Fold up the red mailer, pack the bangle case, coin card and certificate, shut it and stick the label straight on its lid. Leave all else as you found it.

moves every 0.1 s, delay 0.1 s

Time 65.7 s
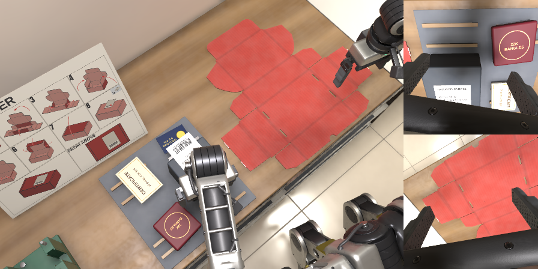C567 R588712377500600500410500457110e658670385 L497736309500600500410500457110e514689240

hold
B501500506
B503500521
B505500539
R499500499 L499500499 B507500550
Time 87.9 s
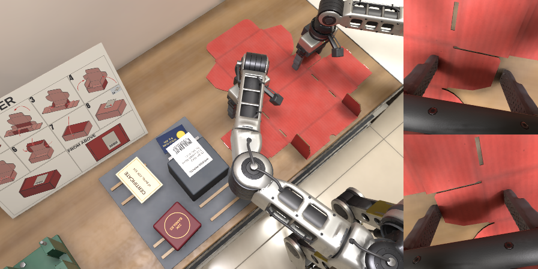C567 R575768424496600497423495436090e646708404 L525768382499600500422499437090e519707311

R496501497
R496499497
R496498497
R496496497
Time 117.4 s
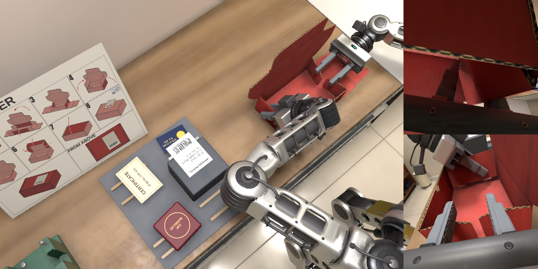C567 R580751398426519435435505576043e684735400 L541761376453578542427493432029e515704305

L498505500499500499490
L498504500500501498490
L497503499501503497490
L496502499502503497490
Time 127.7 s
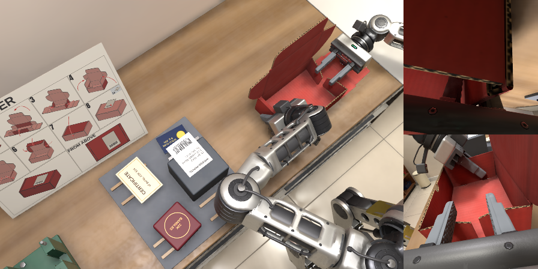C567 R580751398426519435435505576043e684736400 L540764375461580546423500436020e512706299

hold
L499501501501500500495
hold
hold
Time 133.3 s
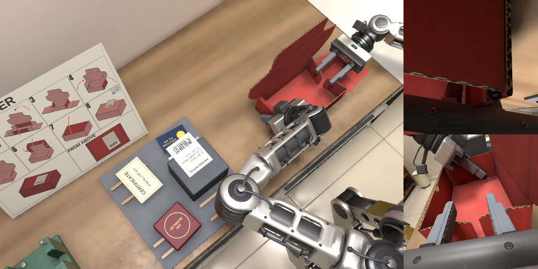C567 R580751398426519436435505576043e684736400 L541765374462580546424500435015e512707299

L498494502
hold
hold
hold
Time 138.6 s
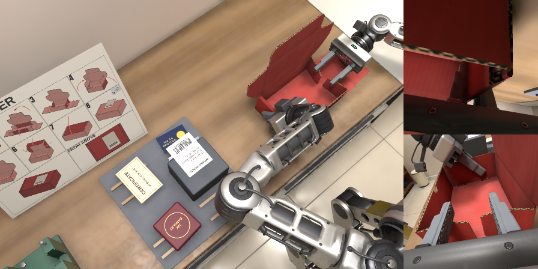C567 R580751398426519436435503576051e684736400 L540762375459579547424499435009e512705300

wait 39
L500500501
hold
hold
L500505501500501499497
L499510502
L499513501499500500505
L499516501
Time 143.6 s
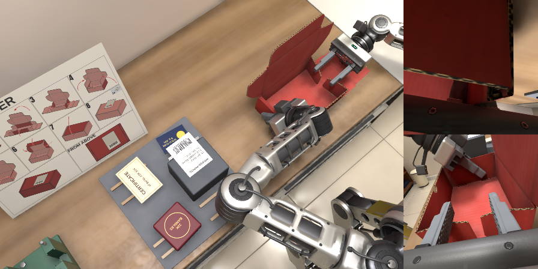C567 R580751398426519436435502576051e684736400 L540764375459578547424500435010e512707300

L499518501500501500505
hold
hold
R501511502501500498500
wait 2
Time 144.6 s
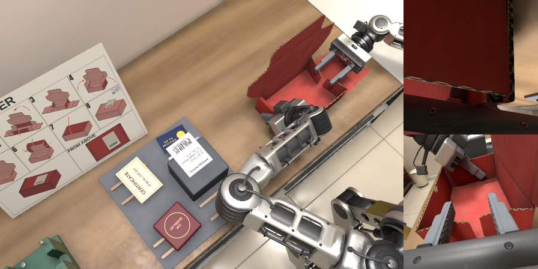C567 R580751398425519436435501576044e684736400 L540765375460579546424500435010e512707300

hold
hold
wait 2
R502507502501500497489 L499513502501501501490
R505498503502500498481 L499510502
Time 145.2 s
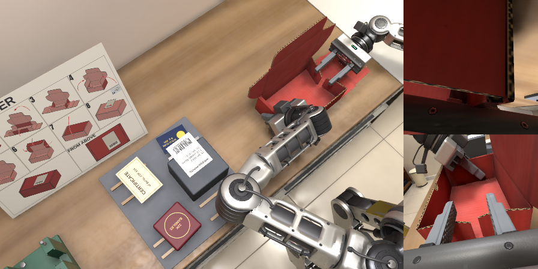C567 R580751399425519437435500576034e684736399 L541765375461580546424500435010e512707300

R511491503 L499508502
R517482507
R527485511
R533489515501499500506 L499507501
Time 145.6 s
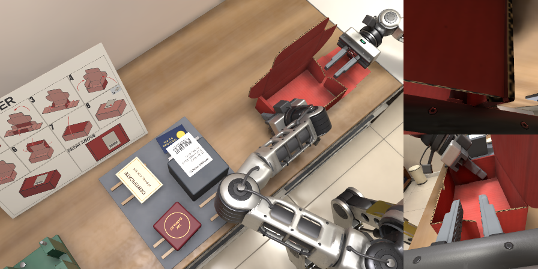C567 R586747401425521437435499576025e688734400 L541765375461580546423500436009e512707299

R529494515506497499500
R521498513513495497512
R517500510522491496500
R516502510529488495505
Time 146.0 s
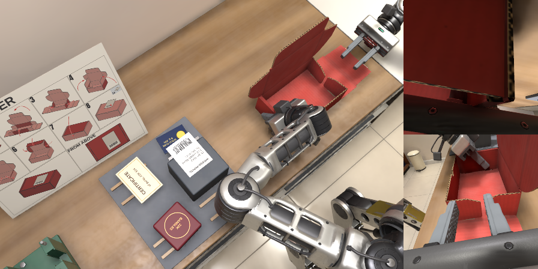C567 R598744407430532436431490572037e695729399 L541765375461580546423500436009e512707299

R515504510534485495500
R514505510537483494505e498480506
R512504510536482494500e498481505
R510503510534482494507
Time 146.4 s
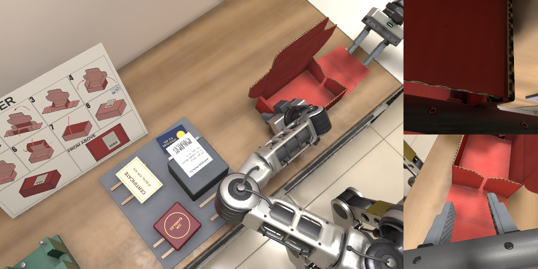C567 R605745411447568449416465541047e694721402 L541765375461580546423500436009e512707299

R507504508529482495500
R504505506525480494512
R501508507523476492500
R499511509522471491512
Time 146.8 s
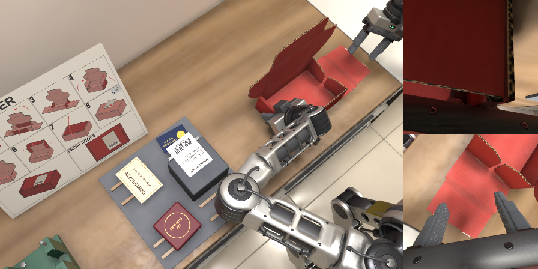C567 R607747415469591473407465490066e689716404 L541765375461580546423500436009e512707299

R497516512521468489500
R496519513520468488512
R496520511516474490500
R497521508511482493500
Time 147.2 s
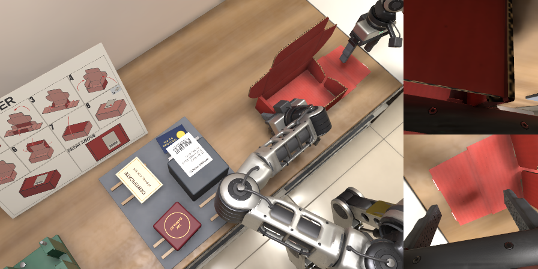C567 R606754419491599490417487446089e680715406 L541765375461580546423500436009e512707299

R498525504506490497500e496504500
R499527501e501506499
R500523501
R499517501
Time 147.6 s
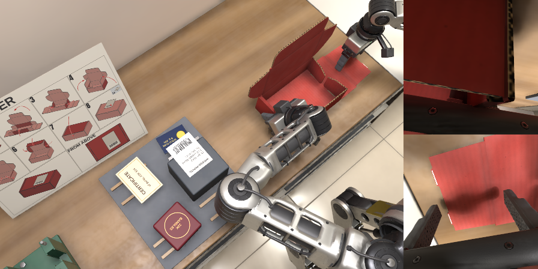C567 R606764420496600497425495435089e678717406 L541765375461580546423500436009e512707299

R499511500
R499508500
hold
hold
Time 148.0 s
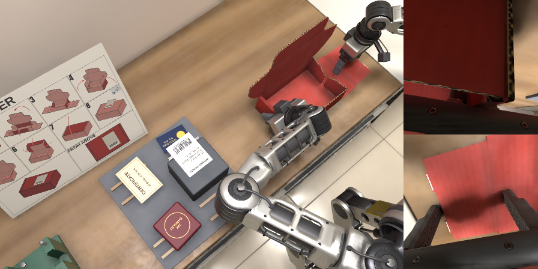C567 R606768420496600497424495435089e678719406 L541765375461580546423500436009e512707299

R499502498499501500500
R499502495499502500500
R496502493
R494502494
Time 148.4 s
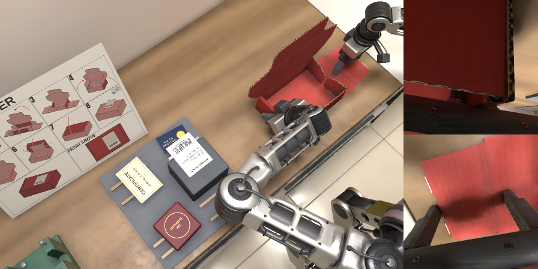C567 R605768419496600497423495436090e678719406 L541765375461580546423500436009e512707299

R495502496
R496501496
R496499496
R496497496
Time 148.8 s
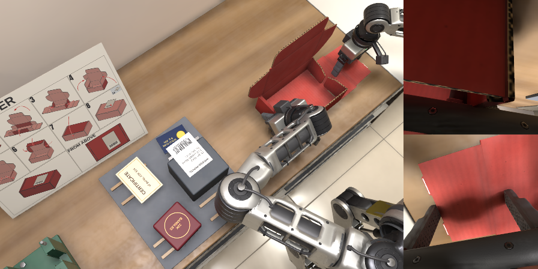C567 R605768419497600498423496436091e677719406 L541765375461580546423500436009e512707299

R495495497498500502500
R495493497498500503500
R495491496497499504500
R494490496496499505500
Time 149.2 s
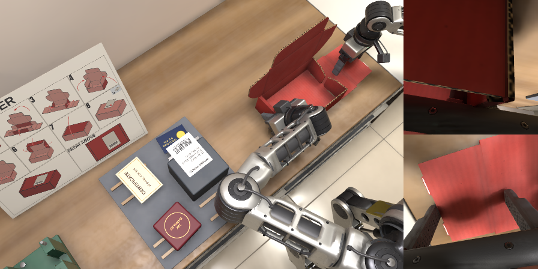C567 R605766419495600497423495437092e677719406 L541765375461580546423500436009e512707299

R493487495494500507500
R492483494493500508500
R491482493493499509500
R490482492492499511500
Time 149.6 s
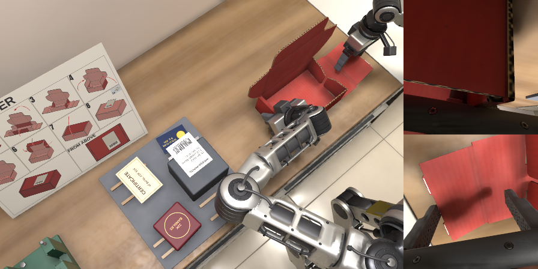C567 R604760418488599490424484437092e679718406 L541765375461580546423500436009e512707299

R488481491490500512500
R487482490490500512500
R488488491491500511500
R489494492492500509500
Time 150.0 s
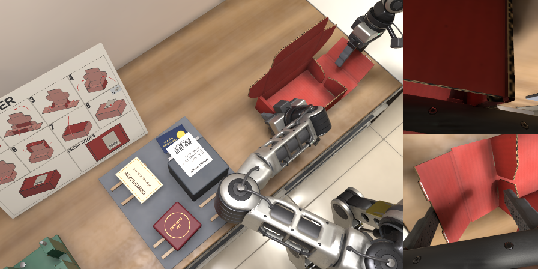C567 R599752414471593476429462441090e682718405 L541765375461580546423500436009e512707299

R493498496495500506500
hold
R498501500
hold
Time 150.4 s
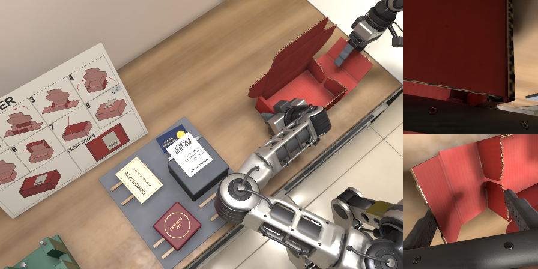C567 R598751413466590473431456443090e682719405 L541765375461580546423500436009e512707299

hold
R496501498497500503500
R493500495496500506500
R486492495497500505500
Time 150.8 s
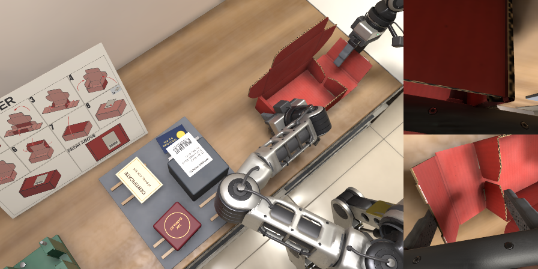C567 R597751412464588470432453444090e683719405 L541765375461580546423500436009e512707299

R480482495499499503500e486493504
R477475492501499503500
R477474487502500504500
R476477483502500505500
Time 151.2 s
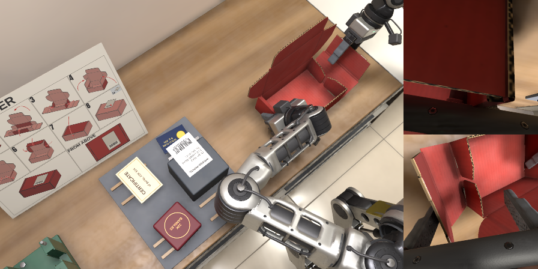C567 R589743408459586470435450443090e678717406 L541765375461580546423500436009e512707299

R475482481502500505504
R474487480502500505500
R473492480501500505504
R475498482500499506500
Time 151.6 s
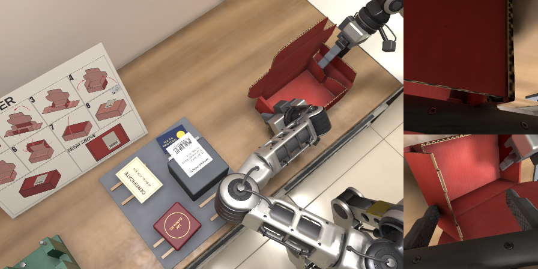C567 R578735400453584473438447442099e671716407 L541765375461580546423500436009e512707299

R479503484499499506500
R484509488499500505500
R488512491500500504500
R492514495500499503500e501506499
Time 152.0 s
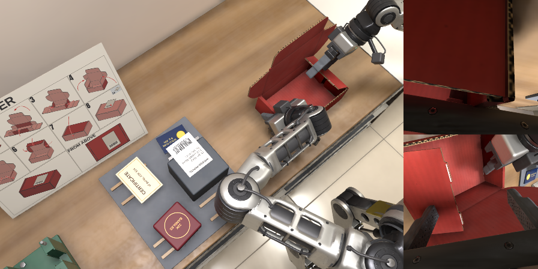C567 R570737393447580472443442442099e667718407 L541765375461580546423500436009e512707299

R496513497499499503500
R500508501498500503503
R504501504498500502504
R511492510499500502500
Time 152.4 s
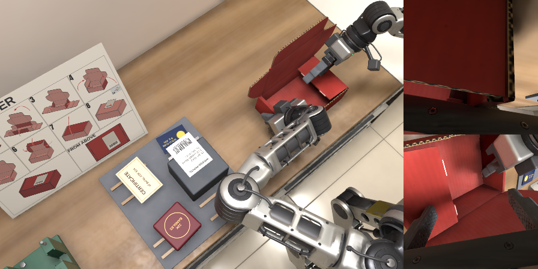C567 R570740392444577471446439442102e669721406 L541765375461580546423500436009e512707299

R518487516500499503505
R525489521500499504500
R530495525500499505503
R530501525499499505500
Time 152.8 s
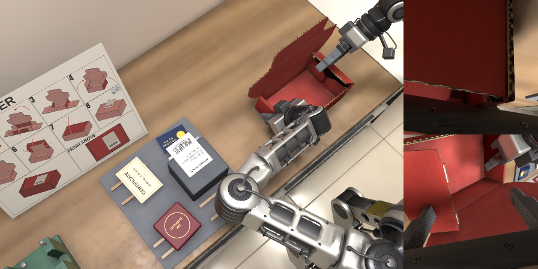C567 R578735399441575470450436442109e676720406 L541765375461580546423500436009e512707299

R528506523499499505500
R526513522499499506500
R523519519499499506500
R514514512
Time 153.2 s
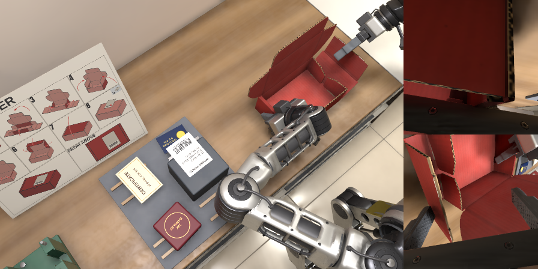C567 R590739409435569468456431442109e689723403 L541765375461580546423500436009e512707299

hold
hold
hold
R502511502499499504500
R502520502498498508500
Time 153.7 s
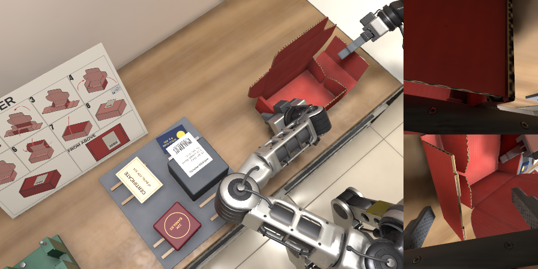C567 R592742411433567467459430442109e694725401 L541765375461580546423500436009e512707299

R496523497496497509500e506512494
R487518490496497510500
R486503488496497510500
R488487489497497510500
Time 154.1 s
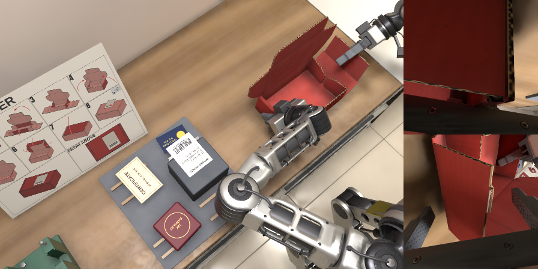C567 R591750409427556462470423444109e695729399 L541765375461580546423500436009e512707299

R488483490497497509500
R487485489497497508500
R486489489496497507500
R486495491496498505495
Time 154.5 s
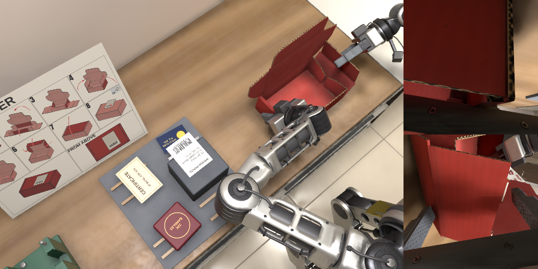C567 R585744404422544456483417447110e693732399 L541765375461580546423500436009e512707299

R492507499499499502500
R498517507503501499463
R500516508506503496500
R499510504509505493477
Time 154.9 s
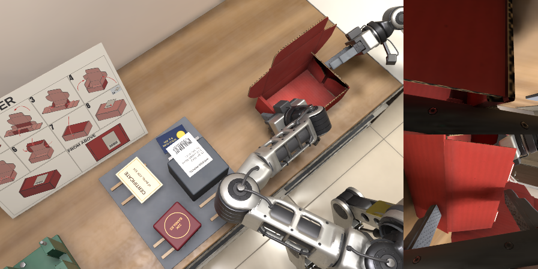C567 R582746403421541455487416447076e690735398 L541765375461580546423500436009e512707299

R497506501515508489500
R495506500520510485500
R495505501521511484500
R495504501519511486500
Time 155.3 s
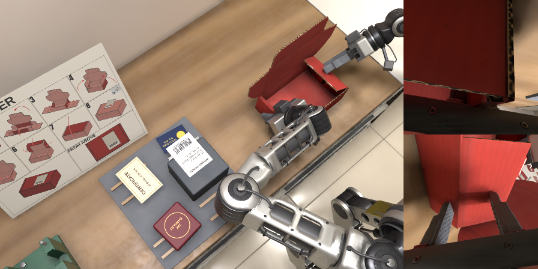C567 R581749404425561475468433433053e691729400 L541765375461580546423500436009e512707299

R496505502518512487500
R496504502517511488500
R497502503511507493500
hold
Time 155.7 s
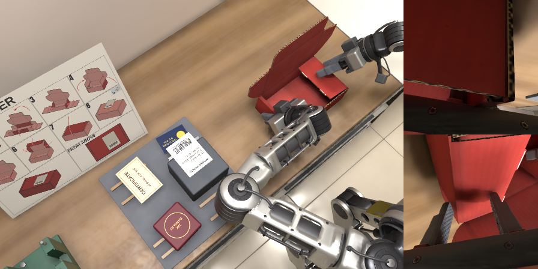C567 R579750404437577506446462425053e684724404 L541765375461580546423500436009e512707299

hold
hold
R496503504505504498500
R493505507511507496497
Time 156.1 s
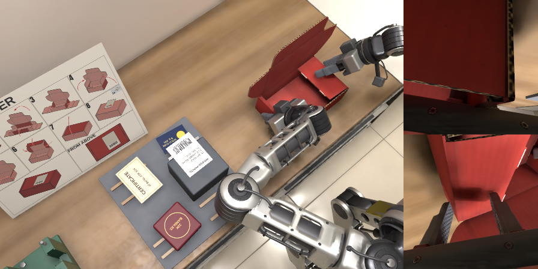C567 R579750404438578510443465425053e683724404 L541765375461580546423500436009e512707299

R494507506513508495500e483496504
R498509504512508495500e486497503
R500510502510508495500e485503501
R501512502508507494495
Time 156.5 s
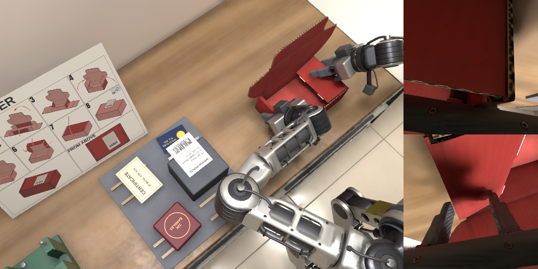C567 R577753406445578531434482427050e676723405 L541765375461580546423500436009e512707299

R501514502507507493500
R502515502506507493495
R502515502506508492500
R503514503505508491492
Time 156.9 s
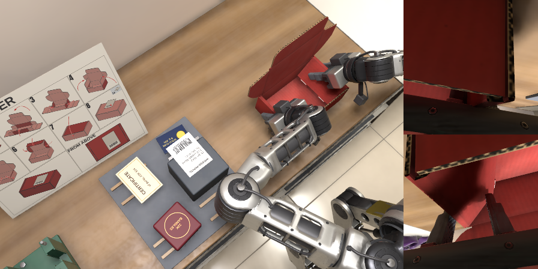C567 R578758407456578545425496434041e669725405 L541765375461580546423500436009e512707299

R503510503504506493500
R501509501502503496490
R500506501
R500505500500500499490
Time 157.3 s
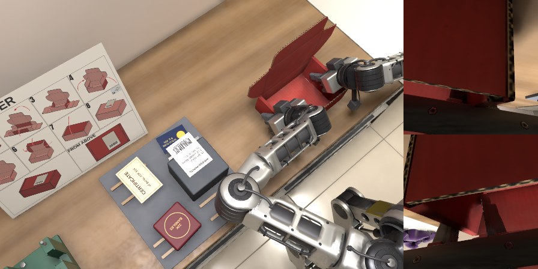C567 R579761408467578554420507441030e664726405 L541765375461580546423500436009e512707299

R501505501499500500490
R501505502498499500490
R502504502497497501490
R502504503497496502490
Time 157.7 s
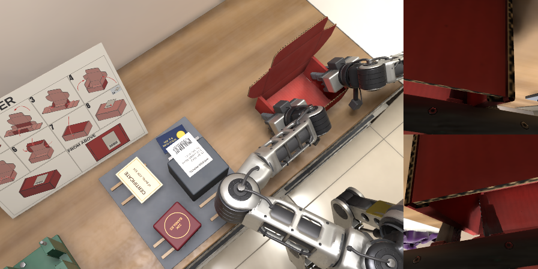C567 R579761408464578552421504439024e666726405 L540765375461580546423500436009e512707299

R502504503498498500490
R502504503499500498491
R501504502500501497491
R501504502500501497492
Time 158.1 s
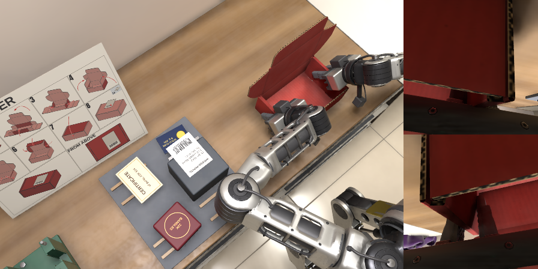C567 R580761408459578547423498436017e671726405 L541765375461580546423500436009e512707299

R501504502500500498492
hold
hold
R500504501500500498494
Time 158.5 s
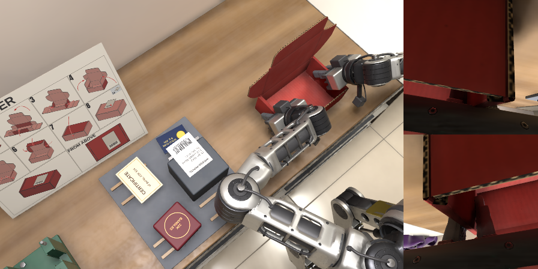C567 R580761409459578548423499436013e670726405 L541765375461580546423500436009e512707299

R500504501500500498494
R499504500500500499495
R499504500499500499495
hold
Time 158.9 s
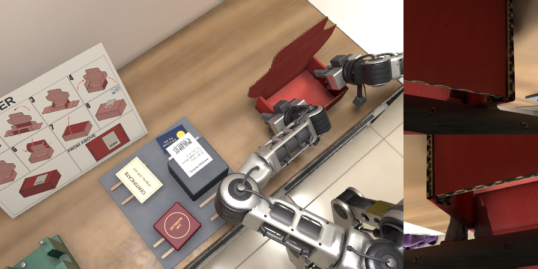C567 R580761409460578548423500436009e670726405 L541765375461580546423500436009e512707299

hold
R499509500499500499505
R499514500
R499517500
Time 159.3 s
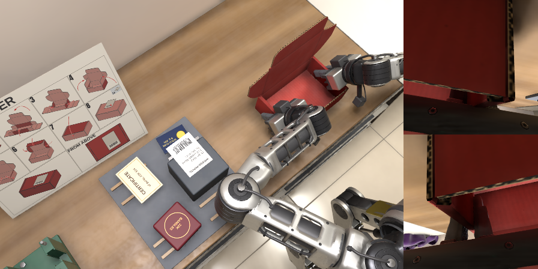C567 R580761409460578549423501436010e670726405 L541765375461580546423500436009e512707299

R499518500499500500505
R499518500
R499515500
R499517500
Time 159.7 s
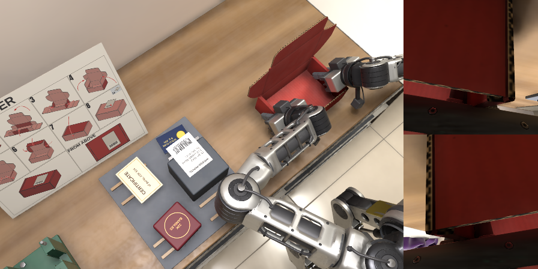C567 R580764409460578548423500436010e671728404 L541765375461580546423500436009e512707299

R499518500
hold
hold
hold
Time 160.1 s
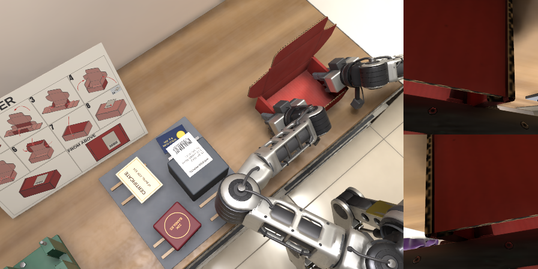C567 R580764409461578548423500436010e670728404 L540765375461580546423500436009e512707299

hold
R499514501500500500510 L499506501501500501510
R499510501500500500516 L498504501501501501517
R500504501e502498501 L498502500
